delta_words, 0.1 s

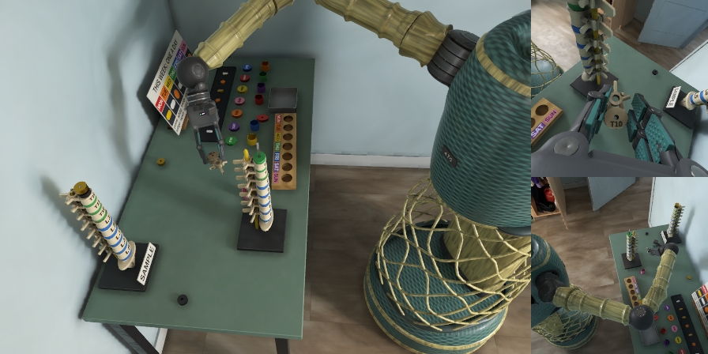R -205 826 773, 17 76 -63, -97 0 -26, 35. Base. Camera 1063, -5 77 64, 100 7 0

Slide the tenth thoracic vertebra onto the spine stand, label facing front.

R right 8 up 37 away 4 cw 9 close 10 B500500500
